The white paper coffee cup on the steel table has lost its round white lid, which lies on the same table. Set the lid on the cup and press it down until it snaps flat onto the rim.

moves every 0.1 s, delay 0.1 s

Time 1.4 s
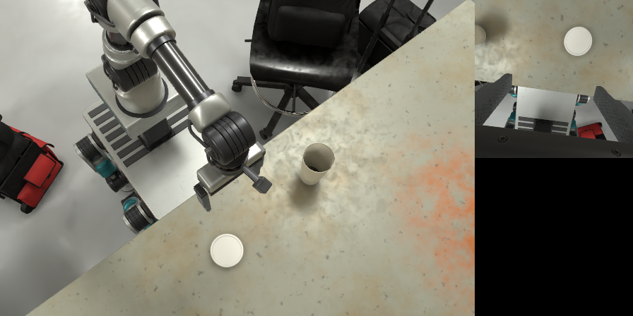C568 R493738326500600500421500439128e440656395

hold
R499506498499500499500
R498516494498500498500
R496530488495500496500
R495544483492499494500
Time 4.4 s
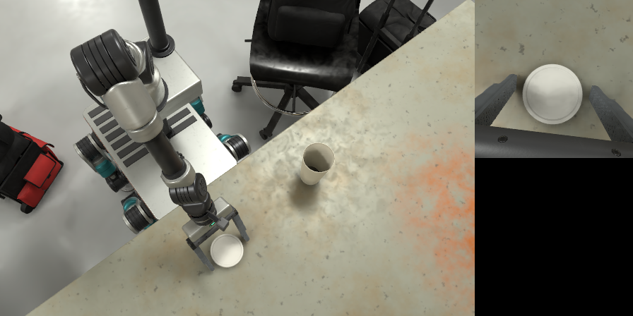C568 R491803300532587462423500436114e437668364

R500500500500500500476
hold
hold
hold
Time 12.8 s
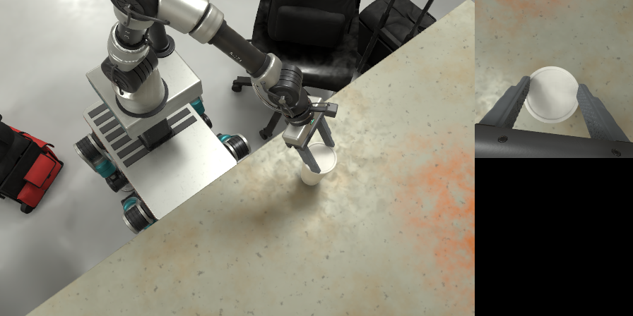C568 R554765356543587475450500414074e452658399

hold
hold
R500501500500500500529
R500502500
R499508501
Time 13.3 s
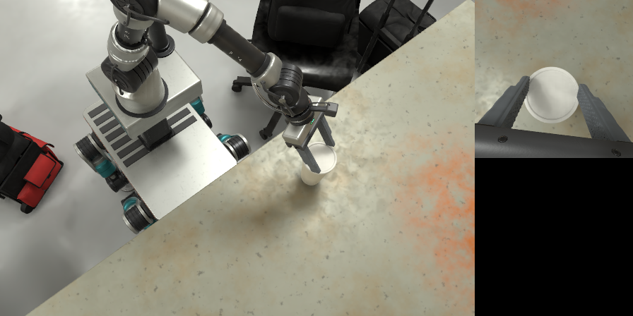C568 R554765356543587475450500414086e452658399

R499512501
R499511501
hold
hold
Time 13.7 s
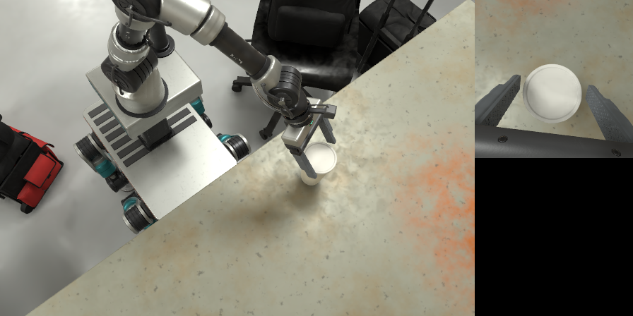C568 R554768356543587475450500414103e453658399

hold
R500500500500500500487
hold
hold
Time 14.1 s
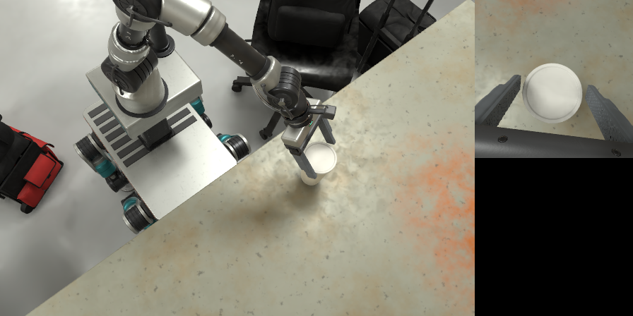C568 R554768356543587475450500414094e454658399

hold
R500499500
R501493500
R501488500
R500488500
hold
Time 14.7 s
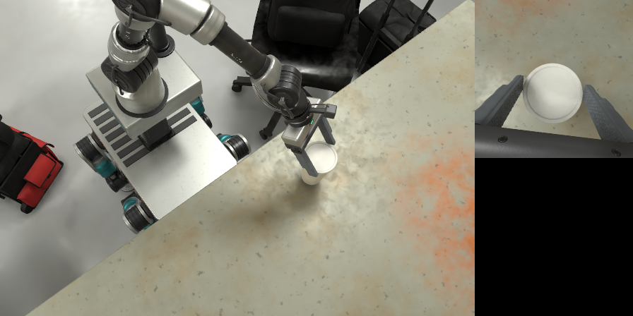C568 R554766356543587475450500414094e453658399

hold
R500500500
hold
R500501500
R500505500
R500509500
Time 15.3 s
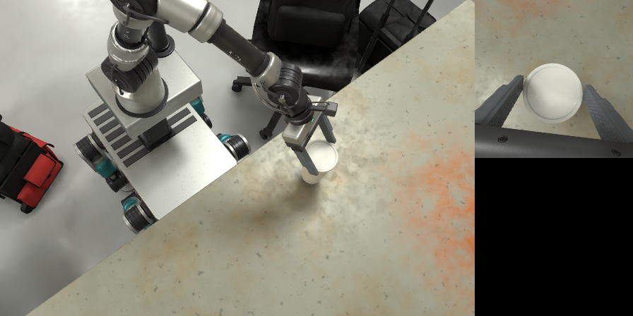C568 R554765356543587475450500414094e452658400

R500511500
R500509500
hold
hold
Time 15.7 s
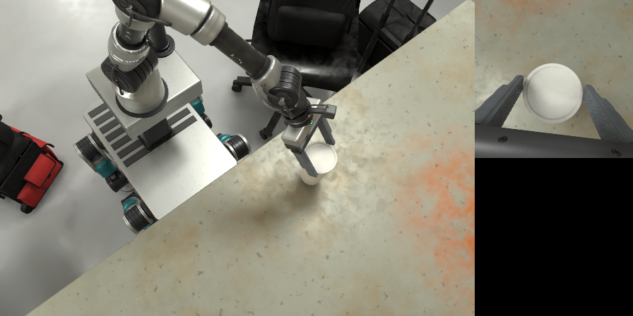C568 R554768356543587475449500414094e453658399

hold
R500500500500500500534
hold
hold
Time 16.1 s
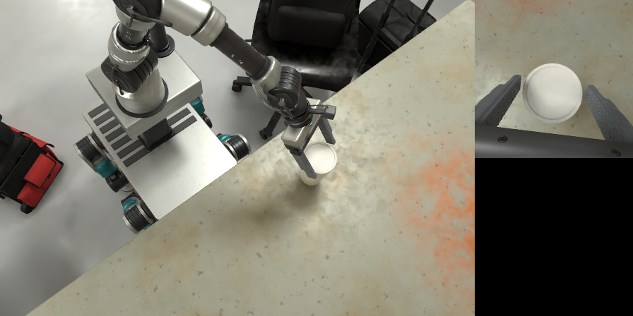C568 R554768356543587475450500414112e454658399

hold
R498494501
R495483503
R487469508
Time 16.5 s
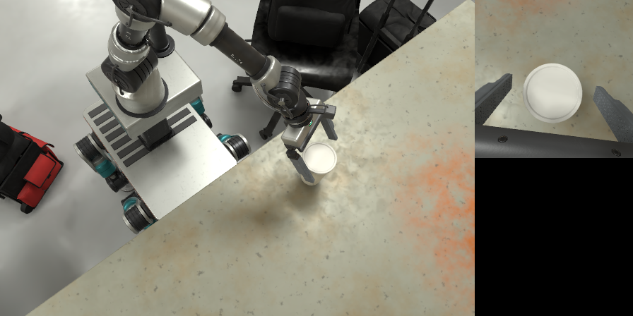C568 R553767356543587475450500414128e453658399

R478458513
R472455516
R472460516
R478472513
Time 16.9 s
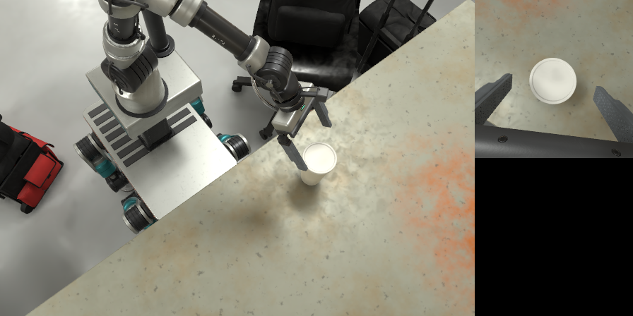C568 R545752361544586475450500414128e439654408

hold
R495495503
hold
hold
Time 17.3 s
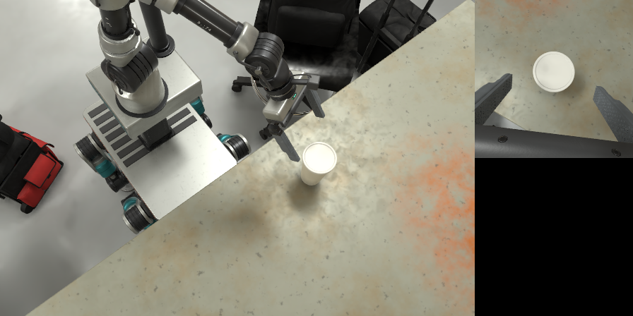C568 R542748363543587475450500414128e435653410

hold
hold
hold
hold
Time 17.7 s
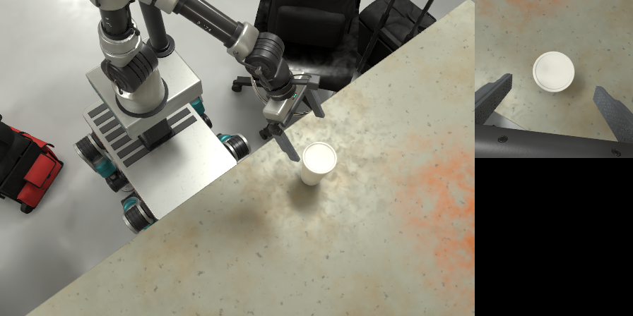C568 R542748363543587475450500414128e435653410

hold
hold
hold
hold
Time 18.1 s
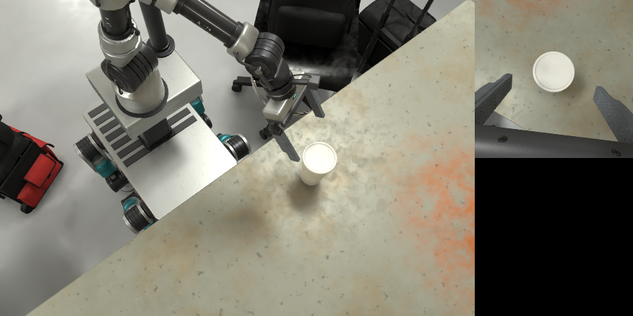C568 R542748363543587475450500414128e435653410

done
